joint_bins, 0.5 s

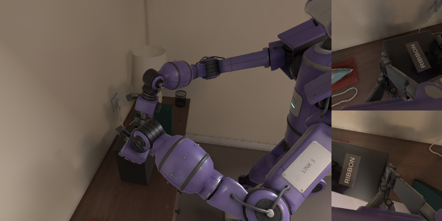R joints 78 22 -48 67 -124 84 52, 679 63 232, 26 15 -95, 0 -99 -16, 0. L joints 49 52 -24 88 -118 72 22, 679 239 233, 47 -27 -84, -16 -96 21, 0. Torso joints 535. Camera 441 690 832, 15 -78 -61, -98 -18 -1

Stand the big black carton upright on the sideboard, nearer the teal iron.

151 86 121 67 125 111 124 0 122 141 138 96 153 119 84 1 128
